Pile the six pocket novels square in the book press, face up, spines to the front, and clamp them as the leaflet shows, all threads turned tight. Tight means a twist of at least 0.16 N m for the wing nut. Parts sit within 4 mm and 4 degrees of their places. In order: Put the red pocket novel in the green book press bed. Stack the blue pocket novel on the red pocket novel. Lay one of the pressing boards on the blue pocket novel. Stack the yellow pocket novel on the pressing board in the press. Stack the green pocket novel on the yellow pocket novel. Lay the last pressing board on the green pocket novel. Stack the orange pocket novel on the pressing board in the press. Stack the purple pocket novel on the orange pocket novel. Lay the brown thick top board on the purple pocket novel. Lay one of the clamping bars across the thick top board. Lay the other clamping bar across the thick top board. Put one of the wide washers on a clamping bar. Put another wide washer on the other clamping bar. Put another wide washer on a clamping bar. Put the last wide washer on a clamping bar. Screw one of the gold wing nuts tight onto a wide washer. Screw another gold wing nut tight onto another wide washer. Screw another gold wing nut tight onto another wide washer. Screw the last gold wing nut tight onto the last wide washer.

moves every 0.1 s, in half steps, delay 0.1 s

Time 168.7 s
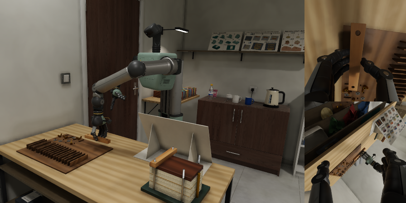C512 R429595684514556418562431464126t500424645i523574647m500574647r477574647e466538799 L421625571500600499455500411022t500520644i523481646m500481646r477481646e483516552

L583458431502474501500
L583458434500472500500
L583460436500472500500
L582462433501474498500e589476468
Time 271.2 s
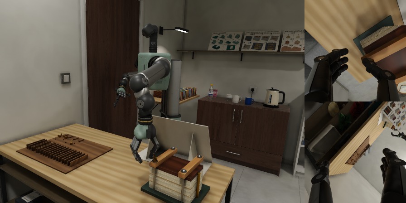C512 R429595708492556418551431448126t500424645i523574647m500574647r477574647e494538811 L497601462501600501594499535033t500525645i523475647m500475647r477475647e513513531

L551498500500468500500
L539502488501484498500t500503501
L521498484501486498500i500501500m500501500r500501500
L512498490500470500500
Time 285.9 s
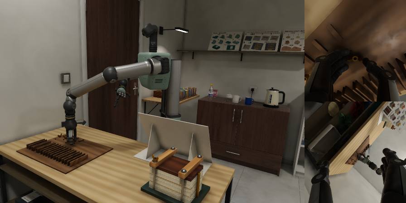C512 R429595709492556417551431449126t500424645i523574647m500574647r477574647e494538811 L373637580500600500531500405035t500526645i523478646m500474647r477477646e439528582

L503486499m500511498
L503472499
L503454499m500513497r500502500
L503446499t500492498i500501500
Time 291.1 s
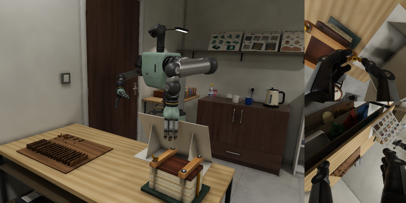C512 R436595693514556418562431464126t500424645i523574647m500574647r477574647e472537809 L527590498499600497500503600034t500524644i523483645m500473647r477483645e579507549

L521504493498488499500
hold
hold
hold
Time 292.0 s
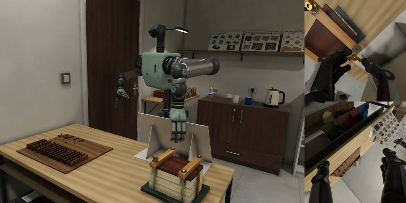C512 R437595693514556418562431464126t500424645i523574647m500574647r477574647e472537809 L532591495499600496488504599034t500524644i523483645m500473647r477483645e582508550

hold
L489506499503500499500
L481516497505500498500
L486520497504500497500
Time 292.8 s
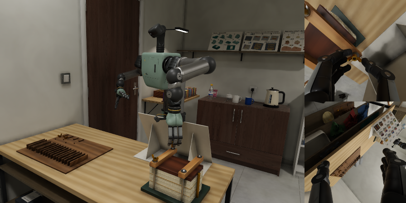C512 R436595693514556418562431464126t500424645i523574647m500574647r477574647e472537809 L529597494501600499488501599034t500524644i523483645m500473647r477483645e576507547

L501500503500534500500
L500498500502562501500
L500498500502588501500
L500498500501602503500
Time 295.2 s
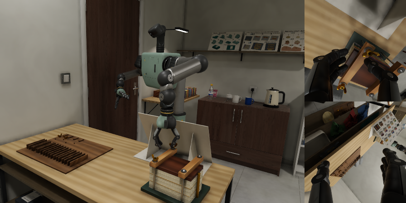C512 R436595693514556418562431463126t500424645i523574647m500574647r477574647e472537809 L519599491501600500599499487044t500531645i523474646m500469647r477474646e565505544

L493498546t500499500e530500508
L516498545500498500500t500497499i500500501r500501500e541510511
L535500537t500494499i500503500m500503500r500503500e547510514
L548500517500496500500t500492498i500505499m500504499r500505499e540514513
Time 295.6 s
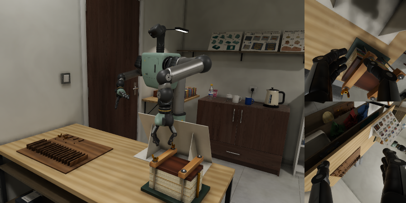C512 R436595693514556418562431464126t500424645i523574647m500574647r477574647e472537809 L519599499500600500599500488040t500528644i523472647m500471647r477472646e570505545

L550500493i500505499m500505499r500505500
L538500472t500504501i500499500m500501500r500500501
L521500457t500507503i500499501m500500501r500499501
L495500455500498500500t500510504
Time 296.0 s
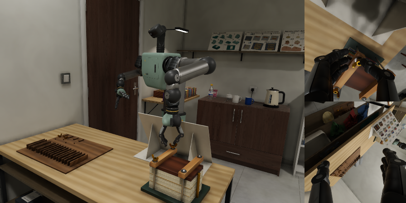C512 R437595693514556418562431464126t500424645i523574647m500574647r477574647e472537809 L527599496500600500599500490029t500521643i523475646m500475646r477476646e576507547

L474500463t500508502
L460498481m500501500
L456498503
L463496526498498499500t500498500
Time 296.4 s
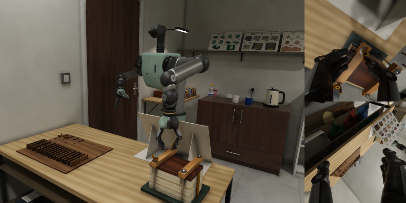C512 R436595693514556418562431464126t500424645i523574647m500574647r477574647e472537809 L522599490500600500600500491041t500533646i523474647m500474647r477475647e566505545

L477496542t500496500
L500498549t500494499
L524498547502498501500t500495499
L541498534502496501500t500496499
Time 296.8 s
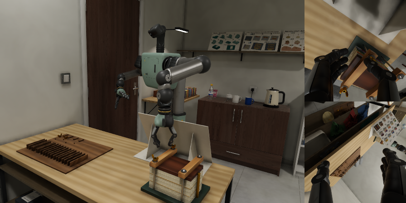C512 R436595693514556418562431463126t500424645i523574647m500574647r477574647e472537809 L518599497501600499600499491037t500529646i523474647m500474647r477475647e568506545

L550500511
L545500484
L531502464500498500500
L506502456500498500500
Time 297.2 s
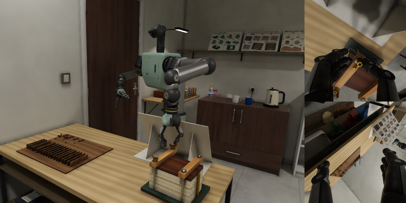C512 R437595693514556418562431464126t500424645i523574647m500574647r477574647e472537809 L527599497500600500600500493032t500524644i523474647m500474647r477475647e576508547

L485500457500498500500t500503501e450480484
L467496473
L455496491t500501500
L459498516498498499500
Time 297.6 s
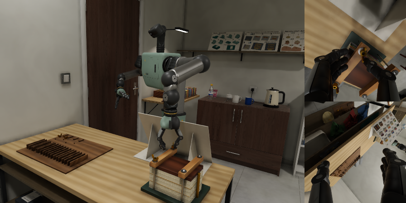C512 R436595693514556418562431464126t500424645i523574647m500574647r477574647e472537809 L523599490500600500600500494037t500529646i523475647m500475647r477475647e567505545

L468496533t500498499
L489496546t500496499
L510498552
L532498540501498503500t500496499
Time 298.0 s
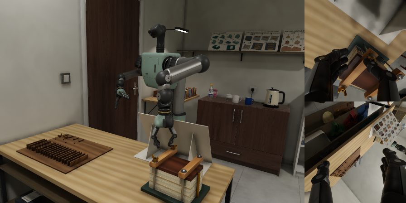C512 R436595693514556418562431463126t500424645i523574647m500574647r477574647e472537809 L518599496501600499600499495036t500528645i523475647m500475647r477475647e567505545

L547500523502496501500
L548500497t500501500
L541500475
L521500461500498500500t500504501
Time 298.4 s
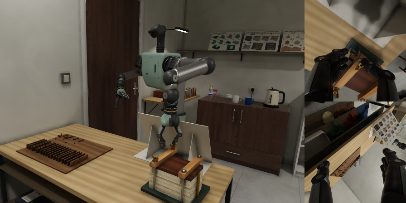C512 R437595693514556418562431464126t500424645i523574647m500574647r477574647e472537809 L526599498500600500600500496031t500523644i523475647m500475647r477475647e575508547

L497500456
L475498464t500504502
L461498479498498499500t500503501
L456498503e466488492
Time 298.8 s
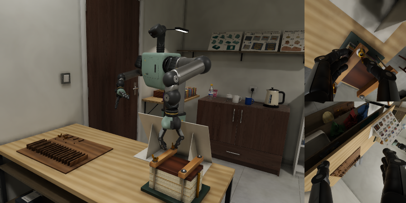C512 R437595693514556418562431464126t500424645i523574647m500574647r477574647e472537809 L525600490500600500600500498037t500529645i523475647m500475647r477475647e569507545

L460498523t500499500
L476496540t500497500
L498498550499498502500t500495499
L522498546t500495499
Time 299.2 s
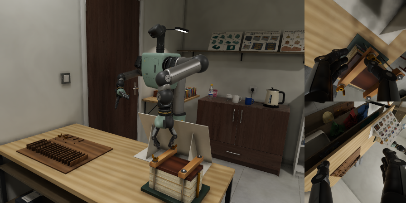C512 R436595693514556418562431463126t500424645i523574647m500574647r477574647e472537809 L518600494501600499600499498038t500530646i523475647m500475647r477475647e565505544

L541498535t500496499
L548500510503498499500
L547502490t500501500
L531502477500498500500t500503501
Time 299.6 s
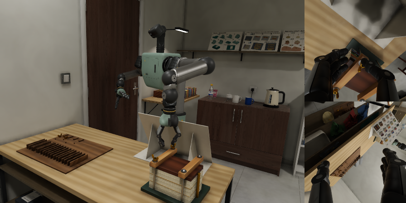C512 R437595693514556418562431464126t500424645i523574647m500574647r477574647e472537809 L525599499500600500600500499031t500523644i523475647m500475647r477475647e575508547

L514500476500494500500i500501500m500501500r500501500
L506498483500478500500t500504501
L504498493498462499500t500500501i500502500m500502500r500502500
L504498500498462499500t500498500r500501500
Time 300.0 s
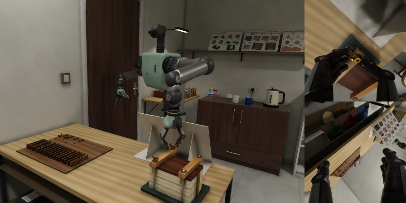C512 R436595693514556418562431464126t500424645i523574647m500574647r477574647e472537809 L528600494500600500599500511033t500526645i523475647m500475647r477476647e574508547

L507498504500472500500t500494498i500503499m500503499r500502499
L509498504500486500500t500490497i500505499m500505499r500504499
L506498505t500489496i500506498m500506498r500506498
Lt500499501i500502500m500502500r500502500
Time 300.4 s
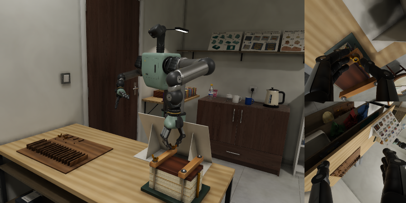C512 R437595693514556418562431464126t500424645i523574647m500574647r477574647e472537809 L529600494501600500596499528023t500520643i523479646m500479646r477478646e575509547

Lm500499501r500499501
Lt500500501i500501501m500501501r500500501
Lt500494498i500504499m500504499r500503499
L502498501500508500500t500501500i500500501m500501500r500501500
L504498502500542500500t500503501i500500501r500501500
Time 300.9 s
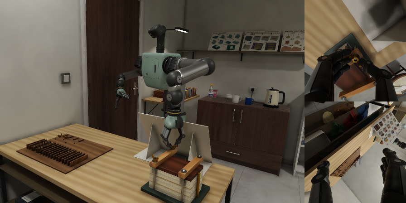C512 R436595693514556418562431464126t500424645i523574647m500574647r477574647e472537809 L529600494501600500596499527017t500516643i523482646m500482646r477481646e575509547

L504498502501578503500t500505502i500499501m500499501r500500501e499492502
L502498501501584503500t500504502
L501498503500570500500t500503501
L501498503500550500500
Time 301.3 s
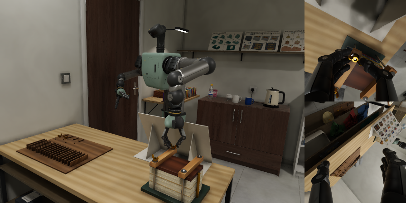C512 R437595693514556418562431464126t500424645i523574647m500574647r477574647e472537809 L530600494500600500597500476022t500521645i523481647m500481647r477481646e575508547

L501498503500538500500
L501498503500532500500
L501498503500530500500
L501498503500528500500
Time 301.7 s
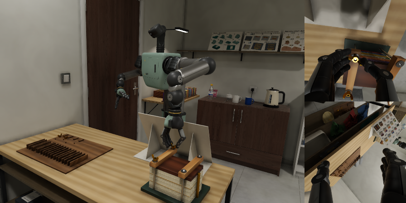C512 R436595693514556418562431464126t500424645i523574647m500574647r477574647e472537809 L529600494500600500586500449023t500522645i523481647m500481647r477481647e576508547

L501498503500530500500t500499500m500501500
L501498503500530500500
L501498503500530500500
L501498503500530500500
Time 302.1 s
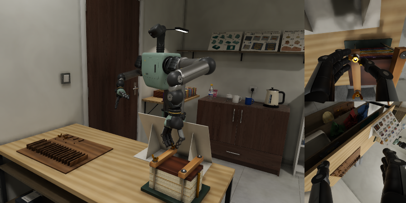C512 R436595693514556418562431464126t500424645i523574647m500574647r477574647e472537809 L529600494500600500573500432024t500522645i523481647m500481647r477481647e576508547

L501498503500530500500t500498499
L501498503500522500500t500497499m500502499
L501498503500514500500
L501498503500500500500
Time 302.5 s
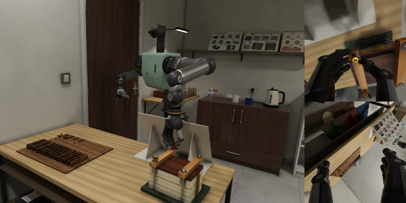C512 R437595693514556418562431464126t500424645i523574647m500574647r477574647e472537809 L530600494500600500560500420024t500522645i523481647m500480647r477481647e576508547

Lt500497499
Lt500496499
hold
hold
L501496503500484500500t500497499i500499500m500501499r500499500
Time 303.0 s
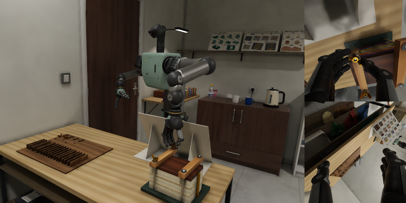C512 R437595693514556418562431464126t500424645i523574647m500574647r477574647e472537809 L530600494500600500561500421023t500521645i523481647m500480647r477481647e576508547

L501490503500472500500t500498499i500498500r500498500
L501458503500480500500t500503499i500495499m500496499r500495500
L501430503t500509500i500492500m500491500r500492500
L500446504t500513500i500489500m500488500r500489500
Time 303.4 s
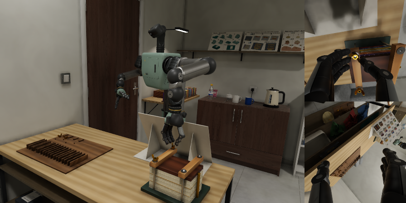C512 R436595693514556418562431464126t500424645i523574647m500574647r477574647e472537809 L530594494500600500571500430024t500521644i523479647m500480646r477478647e576508548

Li500491500m500490501r500491500
hold
L500500500
B501500499
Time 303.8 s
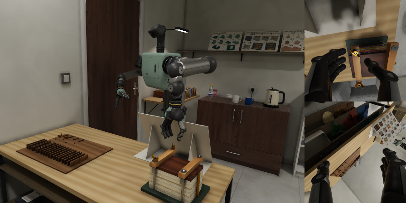C512 R436595693514556418562431464126t500424645i523574647m500574647r477574647e472537809 L529590494500600500571500430046t500532644i523469647m500469647r477469647e577506548

B507496490
B517489473
L494496504498500499500 B527481456
B534475445
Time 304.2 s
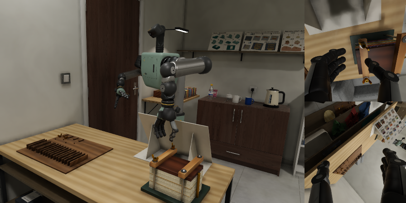C512 R433595698509556418561431460126t500424645i523574647m500574647r477574647e473537811 L515590494499600500567501426047t500533644i523468647m500468647r477468647e568506546

L488498503 B538473441
B536475444
B529480453
B518487469
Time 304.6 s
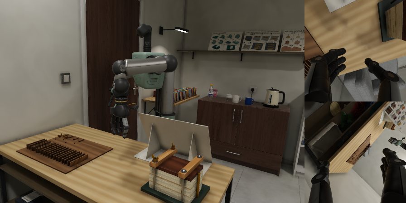C512 R414596715496556417552431451126t500424645i523574647m500574647r477574647e475537819 L460590500500600499554499416047t500533644i523468647m500468647r477468647e525506542

B507495487
hold
hold
hold
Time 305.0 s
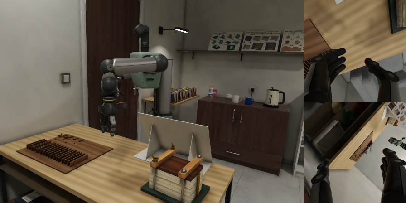C512 R414595719493556417551431449126t500424645i523574647m500574647r477574647e478537821 L452590503500600499551500414047t500533644i523468647m500468647r477468647e511507542

hold
hold
hold
hold
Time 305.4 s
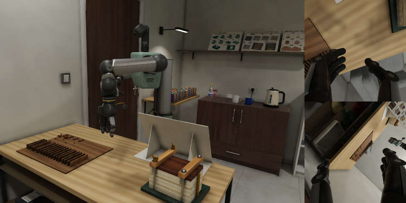C512 R412595719493556417551431449126t500424645i523574647m500574647r477574647e477537821 L450590503500600500550500414047t500533644i523468647m500468647r477468647e510506542

hold
hold
L480504523500496500500
L455508547500492500500
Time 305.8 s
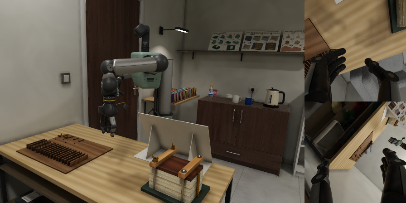C512 R413595718493556417551431449126t500424645i523574647m500574647r477574647e477537821 L451590503500600500551500414047t500533644i523468647m500468647r477468647e511507542

L438510563500488500500
L431514573500486500500
L427516578500484500500e449484500
L424516579500484500500e442484501
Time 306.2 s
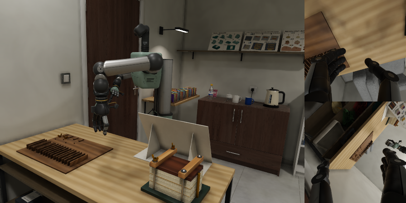C512 R413595719493556417551431449126t500424645i523574647m500574647r477574647e477537821 L437593517500600500559500419047t500533644i523468647m500468647r477468647e504505542

L424516579499486502500e438486503
L426518579501486503500
L427518578502484501500
L425520577502484501500
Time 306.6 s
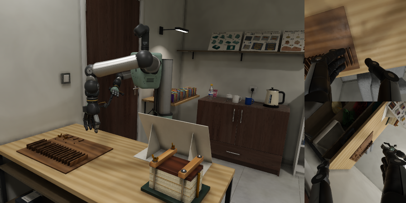C512 R413595719493556417551431449126t500424645i523574647m500574647r477574647e477537821 L420598534500600500568500426047t500533644i523468647m500468647r477468647e491502542

L425522577499486502500
L426522575499486502500e421498521
L427520576499486502500
L427520576499484502500
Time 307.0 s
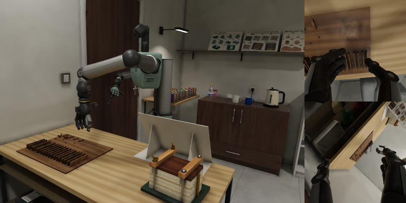C512 R413595719493556417551431449126t500424645i523574647m500574647r477574647e477537821 L404603551500600500576499435047t500533644i523468647m500468647r477468647e474502546

L427522576502484501500
L426524575502486501500
L426524575499486502500
L426524575499486502500
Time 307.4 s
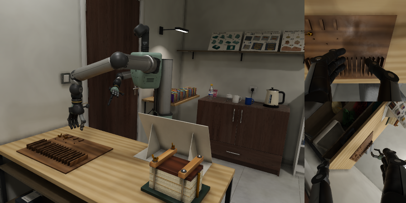C512 R413595719493556417551431449126t500424645i523574647m500574647r477574647e477537821 L388608568501600500583500444047t500533644i523468647m500468647r477468647e456506554

L425526577499486502500e419520561
L427526576499486502500e422522569
L428526574499486502500e425528572
L428528574499484502500e428532583
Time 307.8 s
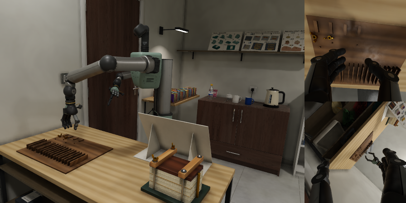C512 R413595719493556417551431449126t500424645i523574647m500574647r477574647e478537821 L371614585501600500588499453047t500533644i523468647m500468647r477468647e438511568

L427528576501484503500
L433530570501486503500
L452542548499492502500
L477550524500496500500
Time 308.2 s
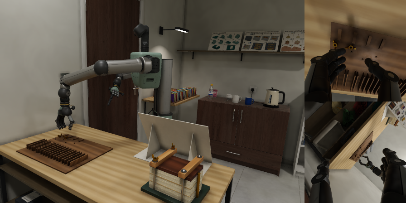C512 R413595719493556417551431449126t500424645i523574647m500574647r477574647e478537821 L356621601500600500593500463047t500533644i523468647m500468647r477468647e424518587

L494534508
hold
hold
L504498497499500502500
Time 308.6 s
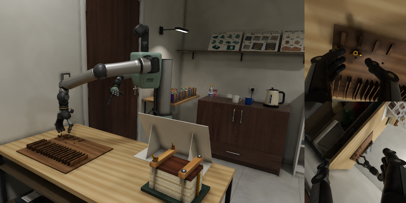C512 R413595719493556417551431449126t500424645i523574647m500574647r477574647e478537821 L354627603501600500593499464047t500533644i523468647m500468647r477468647e421524595

hold
hold
hold
hold
hold
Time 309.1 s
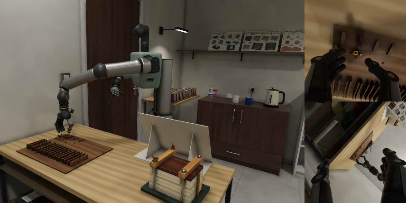C512 R413595719493556417551431449126t500424645i523574647m500574647r477574647e478537821 L354627603500600500593500464047t500533644i523468647m500468647r477468647e421524595

L504500497
hold
hold
hold
L507520499
